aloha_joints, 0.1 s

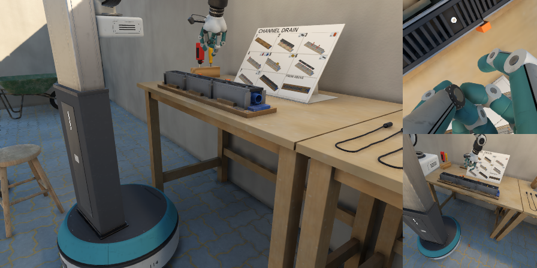R joints 54 28 115 26 51 -69, 379 -300 1053, 17 35 -92, 99 -9 14, 18, tips 0 29 98, 27 -9 146, 5 -10 115, -6 -9 116, -27 -9 147. Torso joints 823. Base. Camera -493 -1157 1100, 65 68 -34, 72 -69 -1
[0.941, 0.482, 2.015, 0.450, 0.888, -1.204, 0.11, 0.000, 0.029, 0.098, 0.027, -0.009, 0.146, 0.005, -0.010, 0.115, -0.006, -0.009, 0.116, -0.027, -0.009, 0.147, 0.823, 0.000, 0.000, 0.000]

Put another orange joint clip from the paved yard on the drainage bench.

[1.036, 0.461, 2.053, 0.430, 0.862, -0.911, 0.11, 0.000, 0.028, 0.100, 0.027, -0.009, 0.146, -0.004, -0.012, 0.106, 0.003, -0.010, 0.108, -0.027, -0.009, 0.147, 0.823, 0.000, 0.000, 0.000]
